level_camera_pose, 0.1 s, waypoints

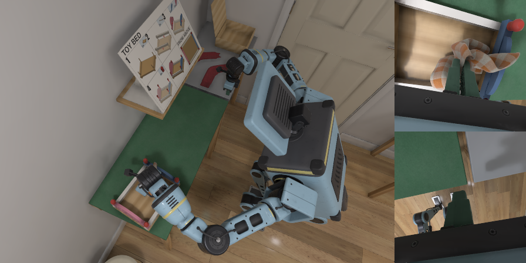R 244 1095 898, 0 100 1, 39 -1 92, 0. L -150 1055 343, -15 97 21, 51 -10 85, 4. Base. Camera 1965, 5 86 50, 100 -6 0
R561774474500600501539499592000 L463764336485597521551490585004 B500500500

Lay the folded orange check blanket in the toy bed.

R561774474500600501540499592000 L459771328481597512552499586000
